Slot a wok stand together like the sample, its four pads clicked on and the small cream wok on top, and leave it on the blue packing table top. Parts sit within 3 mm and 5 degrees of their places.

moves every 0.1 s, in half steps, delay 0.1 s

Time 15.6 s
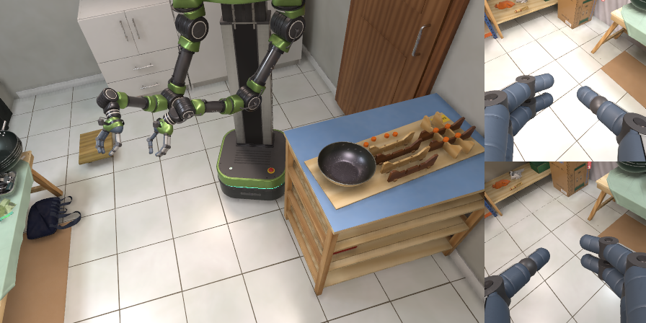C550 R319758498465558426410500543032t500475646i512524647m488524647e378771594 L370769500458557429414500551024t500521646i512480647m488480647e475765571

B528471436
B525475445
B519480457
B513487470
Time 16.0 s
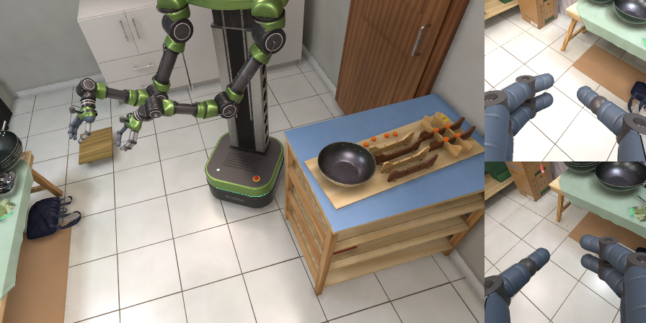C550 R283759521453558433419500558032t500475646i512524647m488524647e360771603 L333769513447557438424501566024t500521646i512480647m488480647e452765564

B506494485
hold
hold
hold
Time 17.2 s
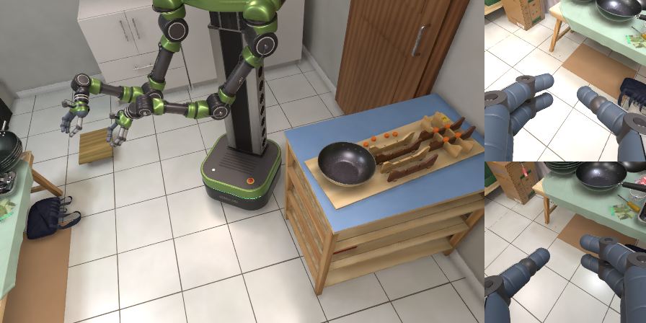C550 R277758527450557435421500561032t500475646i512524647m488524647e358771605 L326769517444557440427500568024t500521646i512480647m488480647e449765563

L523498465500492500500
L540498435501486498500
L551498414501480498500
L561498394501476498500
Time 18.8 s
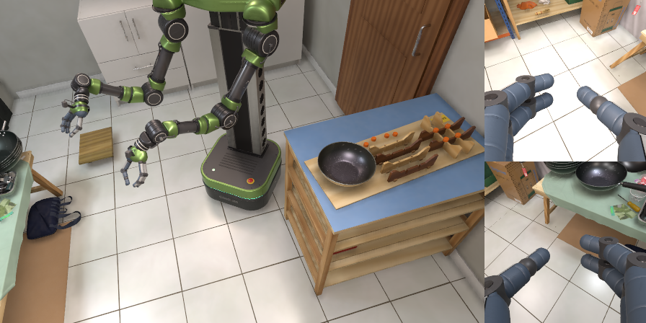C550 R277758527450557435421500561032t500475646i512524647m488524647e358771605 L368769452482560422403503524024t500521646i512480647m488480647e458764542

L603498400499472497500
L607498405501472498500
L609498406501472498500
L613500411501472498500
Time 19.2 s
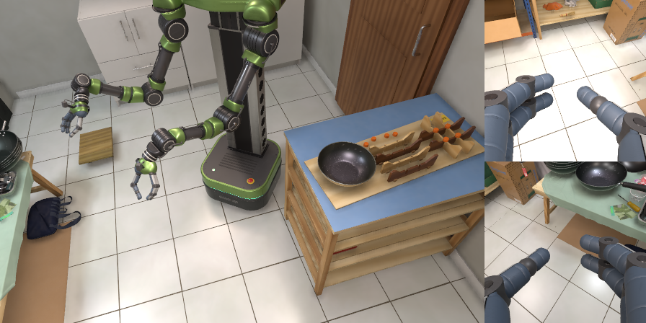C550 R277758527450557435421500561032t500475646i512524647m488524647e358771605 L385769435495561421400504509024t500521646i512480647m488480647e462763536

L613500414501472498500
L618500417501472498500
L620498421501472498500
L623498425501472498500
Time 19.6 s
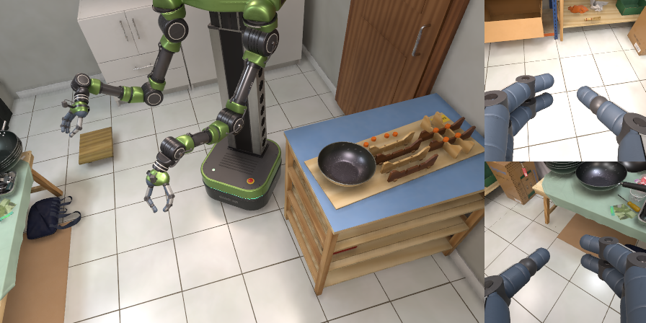C550 R277758527450557435421500561032t500475646i512524647m488524647e358771605 L403770421508562422400504493024t500521646i512480647m488480647e467761530

L625498428499472497500
L627500432499472497500
L630498436500472500500
L631498442500472500500
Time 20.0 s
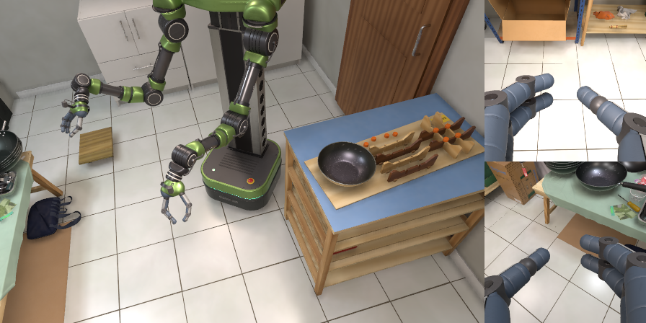C550 R277758527450557435421500561032t500475646i512524647m488524647e358771605 L424770409521562424403506477024t500521646i512480647m488480647e472760525

L633498446500472500500
L635500449501472498500
L636500452501474498500
L637500458501474498500
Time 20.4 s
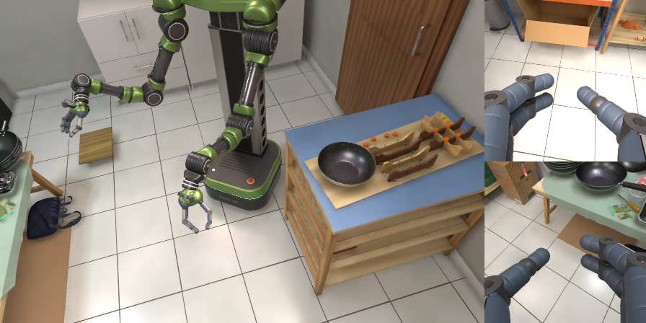C550 R277758527450557435421500561032t500475646i512524647m488524647e358771605 L446770399533562429408506462024t500521646i512480647m488480647e479759521

L639500462501474498500
L642500465500472500500
L641498470498472499500
L642498475498472499500
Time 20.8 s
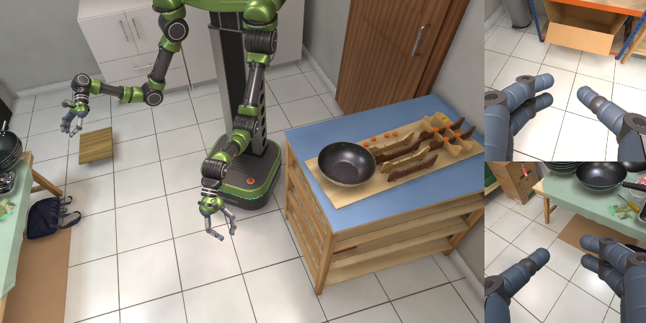C550 R277758527450557435421500561032t500475646i512524647m488524647e358771605 L469770393544562435414507449024t500521646i512480647m488480647e485758517

L643498478499472497500
L644500484501472498500
L644500488501474498500
L643500493500474500500
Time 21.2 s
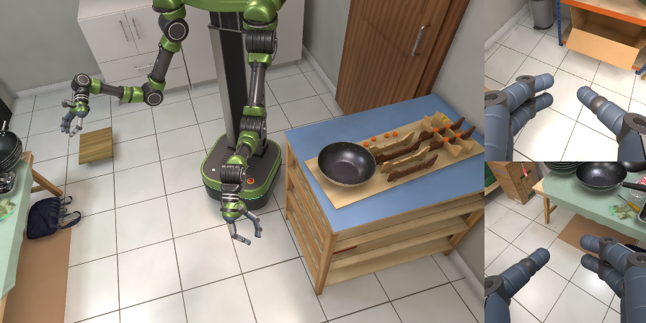C550 R277758527450557435421500561032t500475646i512524647m488524647e358771605 L492770389554562443423507436024t500521646i512480647m488480647e493757514

L644500498500474500500
L645500501500472500500
L644500505501474498500
L644498510499474497500
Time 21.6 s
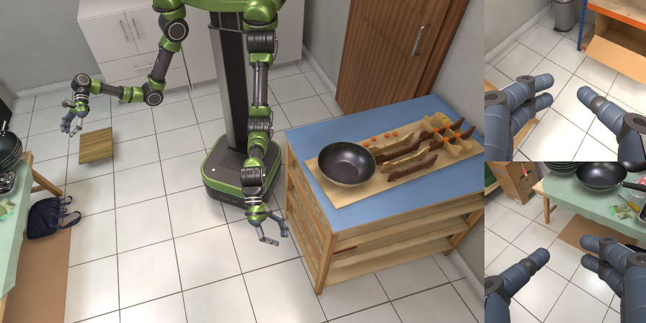C550 R277758527450557435421500561032t500475646i512524647m488524647e358771605 L516770389562562452434508425024t500521646i512480647m488480647e501756512

L643500514499474497500
L642500520498472499500
L642500523500472500500
L641500529500474500500
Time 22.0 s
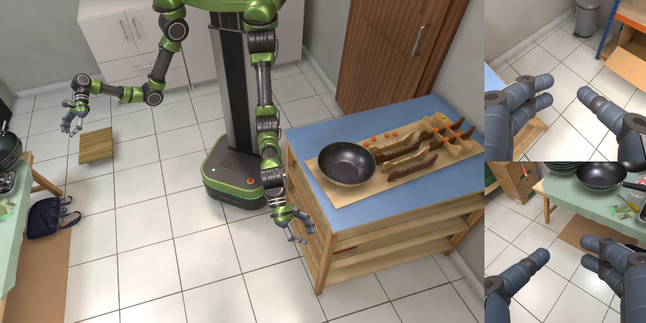C550 R277758527450557435421500561032t500475646i512524647m488524647e358771605 L540771391569561462446508416024t500521646i512480647m488480647e508755511

L641498532501474498500
L640498538499474497500
L639498540499474497500
L635500545498474499500
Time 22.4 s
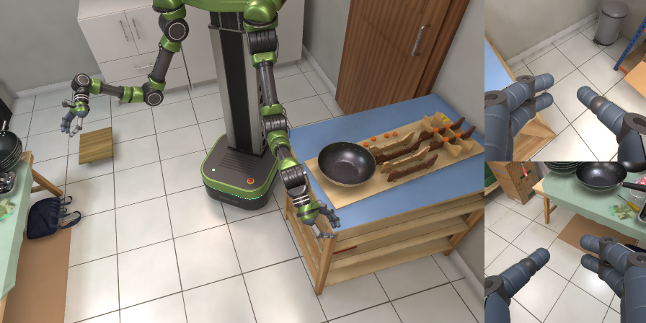C550 R277758527450557435421500561032t500475646i512524647m488524647e358771605 L563771396574561472459509409024t500521646i512480647m488480647e517754511

L635500549500474500500
L633500555500472500500
L631498559501474498500
L629500562499474497500
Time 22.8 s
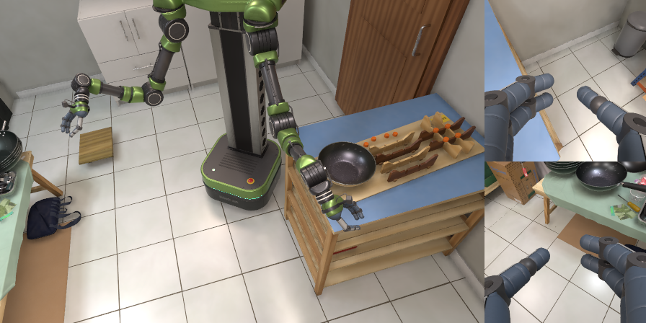C550 R277758527450557435421500561032t500475646i512524647m488524647e358771605 L586771404578561484473508404024t500521646i512480647m488480647e525752512

L628498564499474497500
L626498570499474497500
L624498573499474497500
L622500577498474499500
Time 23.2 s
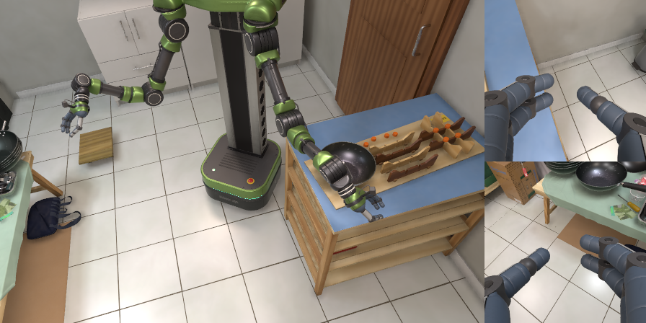C550 R277758527450557435421500561032t500475646i512524647m488524647e358771605 L607771415580560496488509401024t500521646i512480647m488480647e533751514

L620498580498474499500
L617498585500474500500
L614500588501474498500
L611500593501474498500
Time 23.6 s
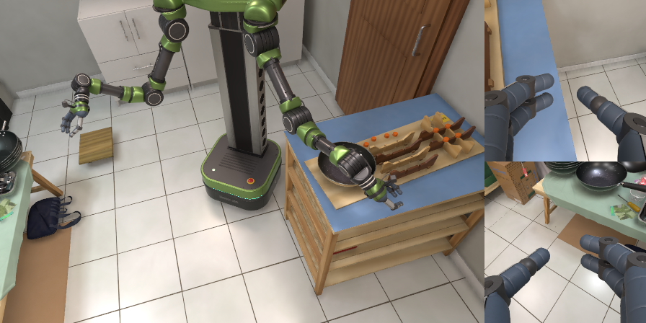C550 R277758527450557435421500561032t500475646i512524647m488524647e358771605 L627771428580560507503508400024t500521646i512480647m488480647e541750517

L607498596499474497500
L605498599499474497500
L602498600499474497500
L600498603499476497500
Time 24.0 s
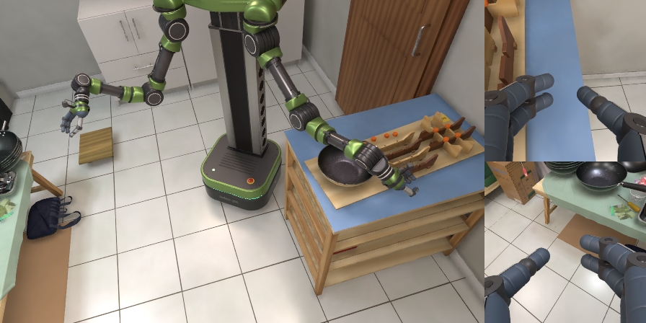C550 R277758527450557435421500561032t500475646i512524647m488524647e358771605 L645772444579559519518508402024t500521646i512480647m488480647e549749521

L598498606499476497500
L597500608501476498500
L595498607501474498500
L591498602499476497500
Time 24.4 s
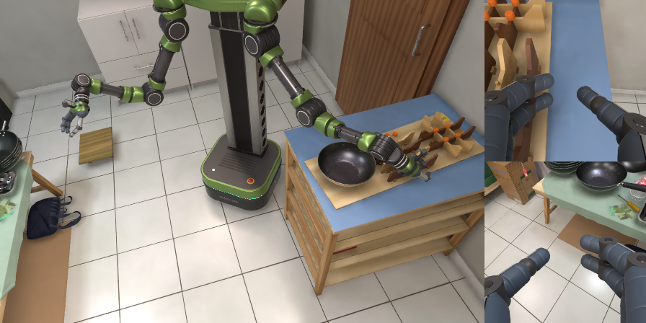C550 R277758527450557435421500561032t500475646i512524647m488524647e358771605 L661772461576558530531508405024t500521646i512480647m488480647e557747526

L583498592499478497500
L566500574499482497500
L548498555500488500500
L527498532
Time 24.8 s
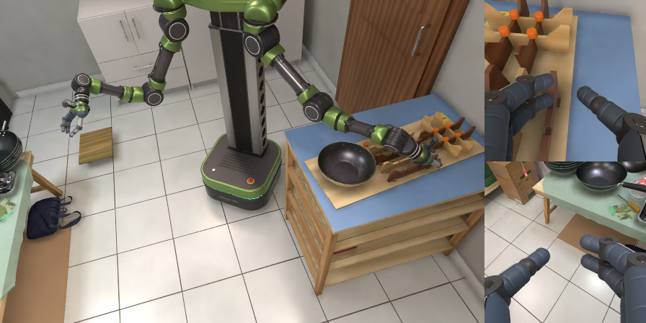C550 R277758527450557435421500561032t500475646i512524647m488524647e358771605 L674772476572557539543507410024t500521646i512480647m488480647e563743528

L512496518500496500500
L503496507
hold
hold
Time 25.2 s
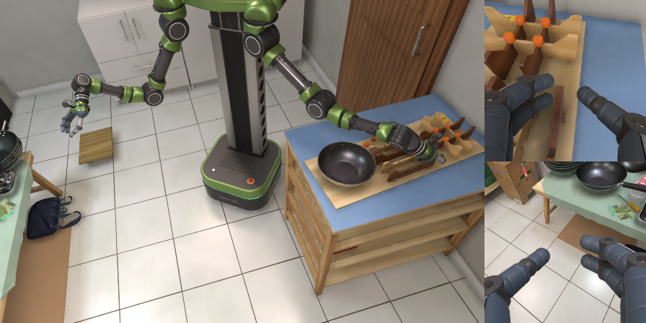C550 R277758527450557435421500561032t500475646i512524647m488524647e358771605 L677772479571557541545508411024t500521646i512480647m488480647e564742529

hold
hold
hold
L493496503
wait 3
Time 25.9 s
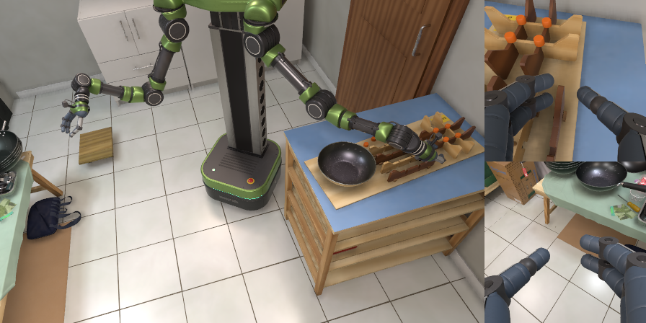C550 R277758527450557435421500561032t500475646i512524647m488524647e358771605 L676772479571557541545508411024t500521646i512480647m488480647e564742529

hold
L497510508
L499524513
L498540518500498500500
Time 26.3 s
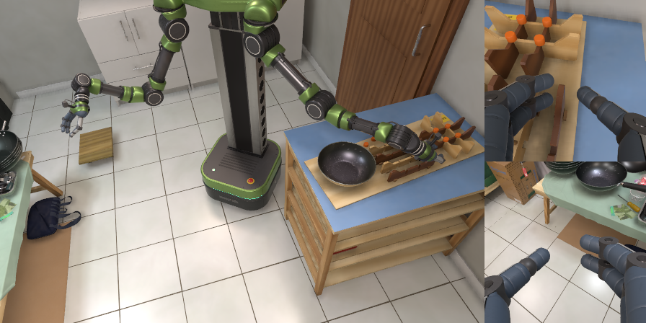C550 R277758527450557435421500561032t500475646i512524647m488524647e358771605 L676773479571557541545508411024t500521646i512480647m488480647e563743529

L498548518
L497548512
L498544506
L498538503
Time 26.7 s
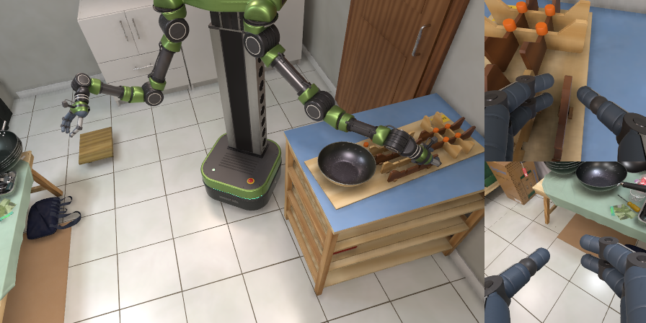C550 R277758527450557435421500561032t500475646i512524647m488524647e358771605 L676782481571557541545508411024t500521646i512480647m488480647e563745530

L499532502
L499520502
hold
hold
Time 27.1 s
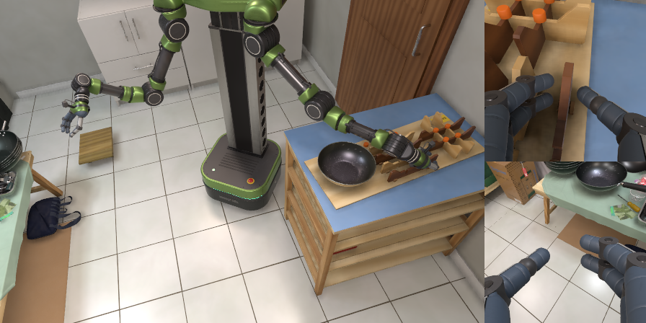C550 R277758527450557435421500561032t500475646i512524647m488524647e358771605 L676786481571557541546508411024t500521646i512480647m488480647e563744530

Lt500495500i500505500m500505500
Lt500494500m500506500
Lt500494500i500505500m500506500
Lt500494500i500506500m500506500
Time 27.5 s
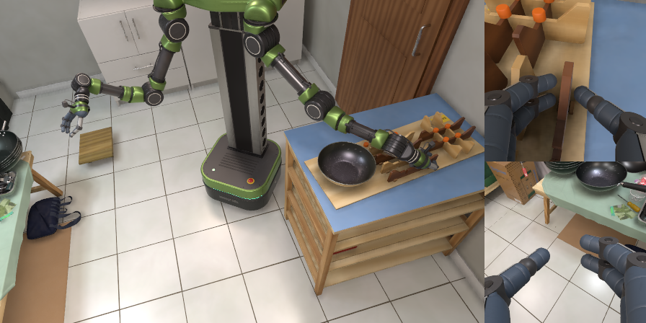C550 R277758527450557435421500561032t500475646i512524647m488524647e358771605 L676786481571557541545508411015t500516646i512484647m488485647e563744530

Lt500494500i500505500m500506500
Lt500494500i500506500m500506500
Lt500494500i500506500m500507500
Lt500495498i500504499m500505498
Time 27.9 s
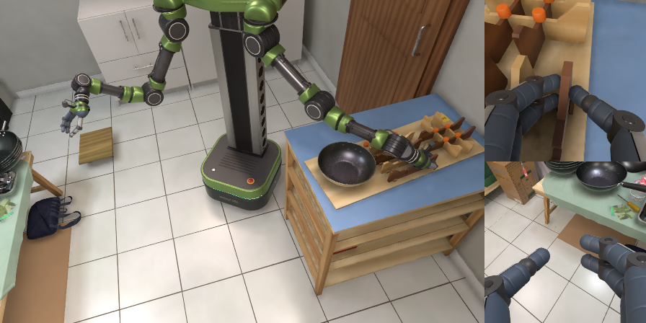C550 R277758527450557435421500561032t500475646i512524647m488524647e358771605 L676786481571557541545508411006t500512647i512489648m488489648e563744530

Lt500485492i500511495m500512494
Lt500476486i500517491m500519490
Lt500474484i500520489m500521488
Lm500522489
Lt500475486i500520490
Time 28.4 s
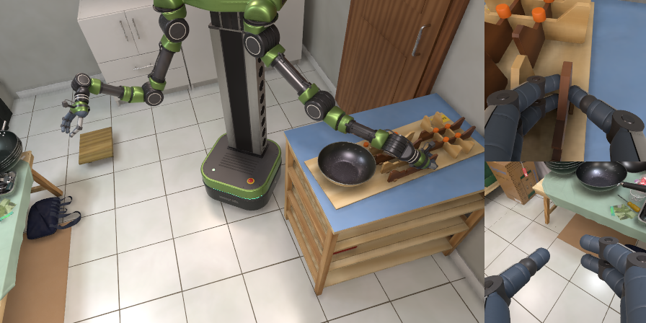C550 R277758527450557435421500561032t500475646i512524647m488524647e358771605 L676786481571557541545508411003t500510645i512489647m488490647e563744530

hold
hold
L499480502
L499458502
L501426503
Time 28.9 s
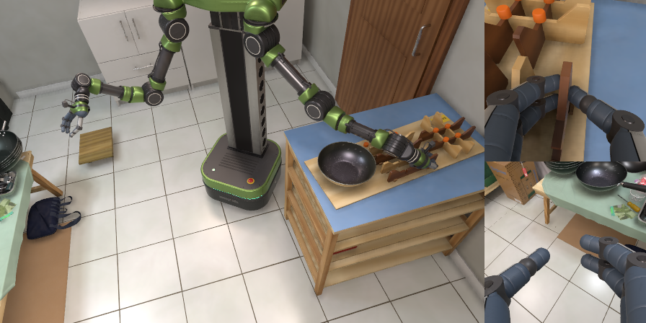C550 R277758527450557435421500561032t500475646i512524647m488524647e358771605 L676784481571557541545508411003t500509645i512489646m488490647e563745530

L498400503
L493380510500498500500
L487376520500496500500
L468396546498494499500
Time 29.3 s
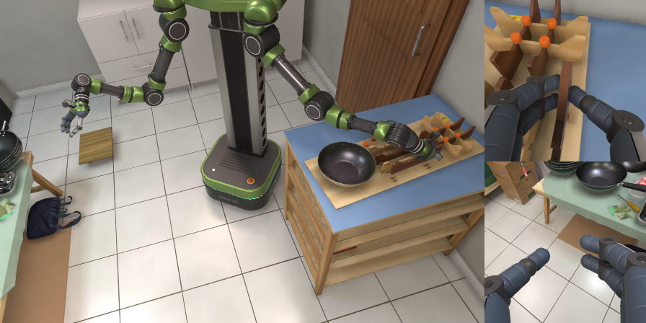C550 R277758527450557435421500561032t500475646i512524647m488524647e358771605 L675767482571557542546508412003t500509645i512489646m488490647e563745530

L448428573498490499500
L428462596498486499500
L417482606500484500500
L412494610500480500500
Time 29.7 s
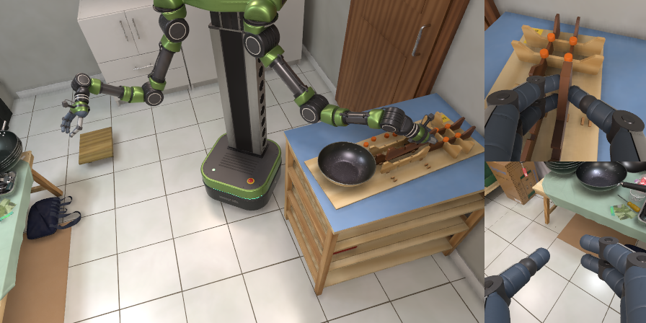C550 R277758527450557435421500561032t500475646i512524647m488524647e358771605 L665758495569557545551506414003t500509645i512489646m488490647e557756537

L409498608500478500500
L405500606498478499500
L405500603498478499500
L401500601498476499500
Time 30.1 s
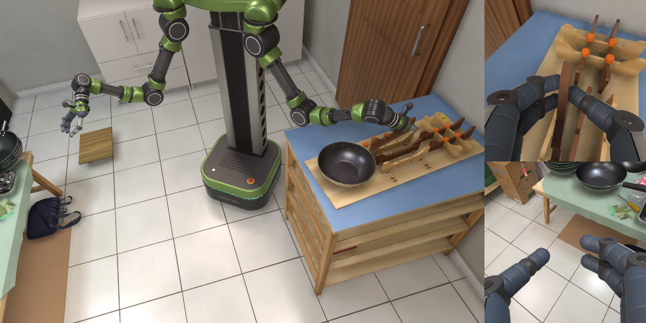C550 R277758527450557435421500561032t500475646i512524647m488524647e358771605 L650757512564557552560505420003t500509645i512490646m488490647e547767545

L400500600500476500500
L399500597500474500500
L398500596500474500500
L399500594498474499500
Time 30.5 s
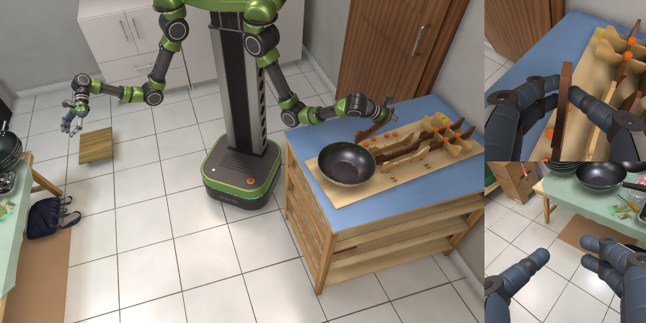C550 R277758527450557435421500561032t500475646i512524647m488524647e358771605 L633757528557557559570504429003t500509645i512490646m488490647e537775553

L397502593498474499500
L397502593498474499500
L395500592500474500500t500476487i500521490m500523488
L395500592500472500500
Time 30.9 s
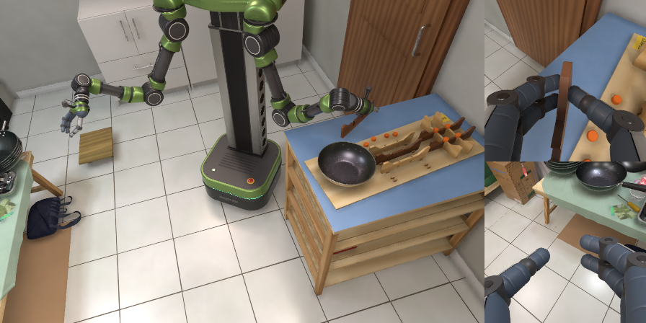C550 R277758527450557435421500561032t500475646i512524647m488524647e358771605 L616757543549557566579503439003t500509645i512490646m488490647e527781561

L399504587500472500500
L414524573502472501500
L435546556502474504500
L463564535505476508500
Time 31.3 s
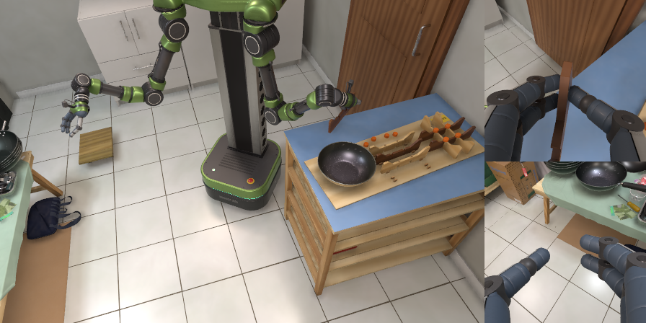C550 R277758527450557435421500561032t500475646i512524647m488524647e358771605 L601760555538557572587503451003t500510645i512490646m488490647e517784569

L484574518505480508500
L496580507
L501580503502494504500
L502570501
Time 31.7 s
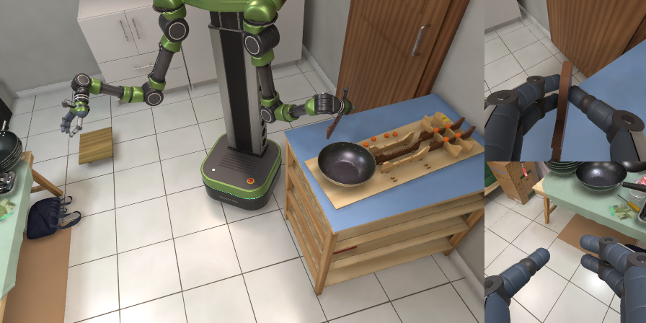C550 R277758527450557435421500561032t500475646i512524647m488524647e358771605 L599773558530557577591507459003t500510645i512490646m488490647e513785573

L502556501
L502534501
hold
hold
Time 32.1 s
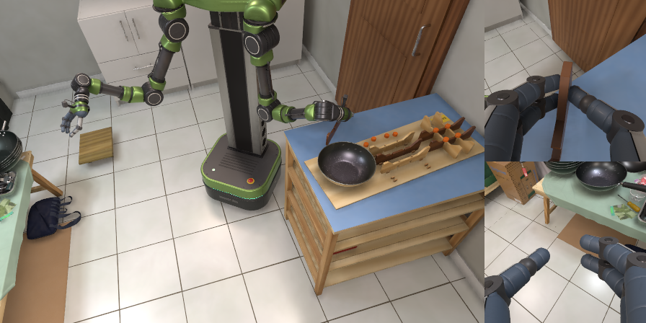C550 R277758527450557435421500561032t500475646i512524647m488524647e358771605 L599780558530557577591508459003t500510645i512490646m488490647e510785575

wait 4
L502502501
hold
hold
L502500501
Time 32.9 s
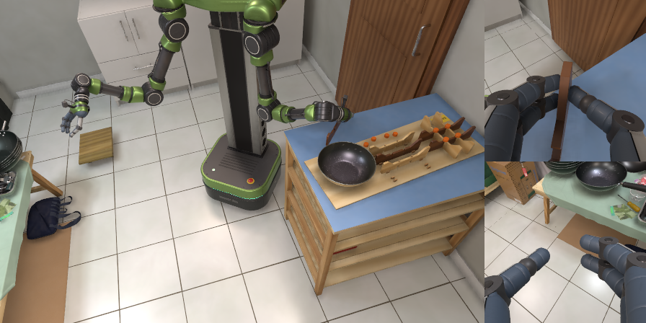C550 R277758527450557435421500561032t500475646i512524647m488524647e358771605 L599780557530557577591508459003t500510645i512490646m488490647e510785575

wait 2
L502512501499500502500
L503524502496500502500
L503536502495500504500
L503540502
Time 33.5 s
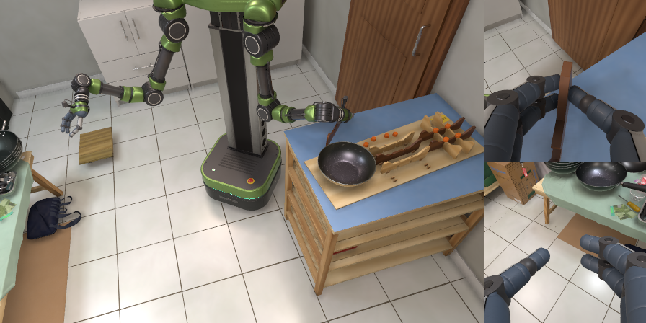C550 R277758527450557435421500561032t500475646i512524647m488524647e358771605 L599783558529557576591508459003t500510645i512490646m488490647e510785576

L502536501498502503500
L502528501t500482491i500516492m500518491
L502518501t500494498i500506498m500506498
L502508501t500501500i500499500m500499500
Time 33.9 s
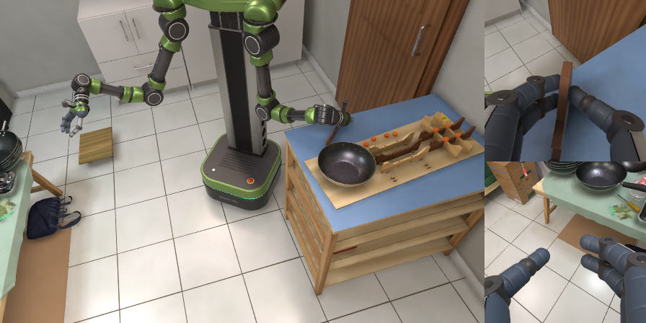C550 R277758527450557435421500561032t500475646i512524647m488524647e358771605 L599788557529559576590509458003t500510645i512490646m488490647e509785577

Lt500502500i500498500m500498500
Lt500503500i500497500m500497500
Lt500504500i500496500m500496500
Lt500509500i500492500m500491500
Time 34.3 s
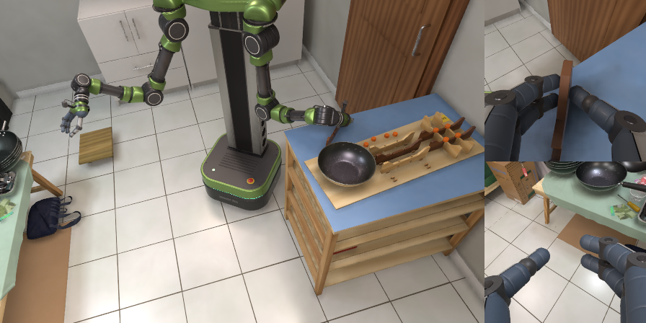C550 R277758527450557435421500561032t500475646i512524647m488524647e358771605 L599789557529559575590509458009t500513645i512487647m488487647e508785577

Li500494500m500493499
Lt500505500
hold
hold
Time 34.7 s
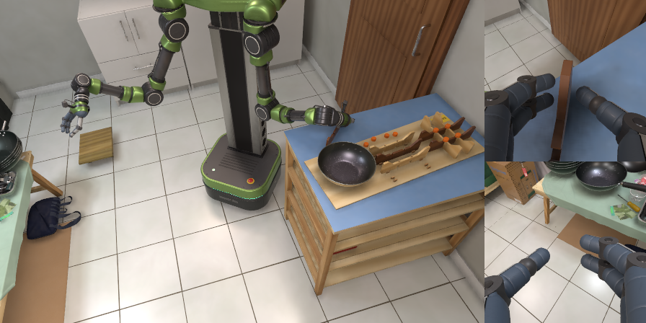C550 R277758527450557435421500561032t500475646i512524647m488524647e358771605 L599789557529559575590509458024t500521645i512480647m488480646e508785577

hold
L502482501
L502462501
L500430500
L499410497500502500500
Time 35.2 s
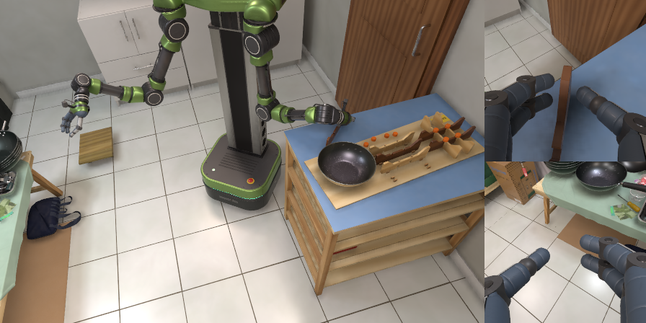C550 R277758527450557435421500561032t500475646i512524647m488524647e358771605 L599784557529559575590509458024t500521645i512480647m488480646e510785576

L499412487500516500500
L502432475500530500500
L508460462501540498500
L517480452501544498500
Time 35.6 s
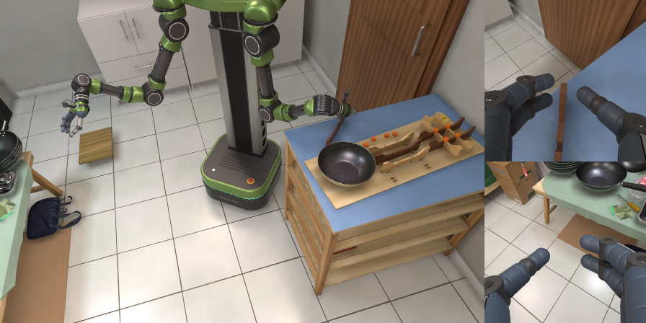C550 R277758527450557435421500561032t500475646i512524647m488524647e358771605 L600772554539559571584509447024t500521645i512480647m488480646e512785574

L539494440501546498500
L561500428501546498500
L583502420499542497500
L597500420499536497500
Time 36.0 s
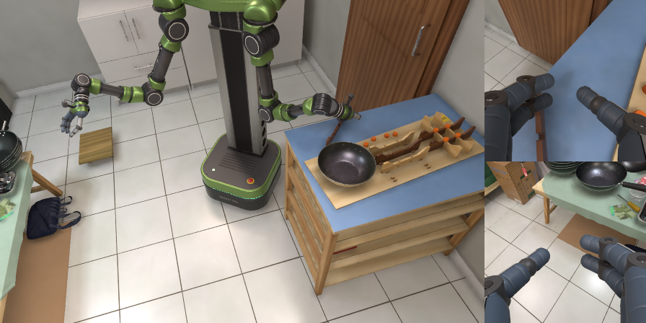C550 R277758527450557435421500561032t500475646i512524647m488524647e358771605 L608771542556558559568509427024t500521645i512480647m488480646e514785572

L608500422499528497500
L613500425498524499500
L616500427498520499500
L618500429498518499500
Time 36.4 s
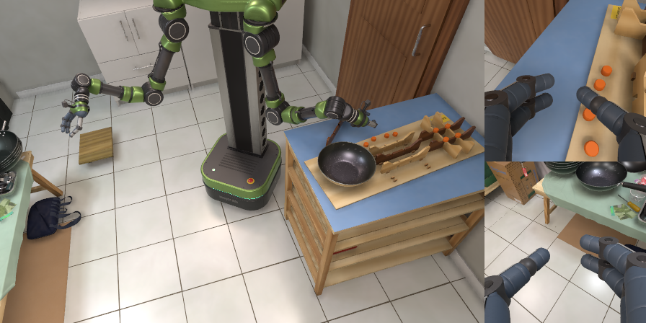C550 R277758527450557435421500561032t500475646i512524647m488524647e358771605 L626771529565557551557508418024t500521645i512480647m488480646e525782564

L618500431498514499500
L620498432498512499500
L620498432498510499500
L619498434498510499500
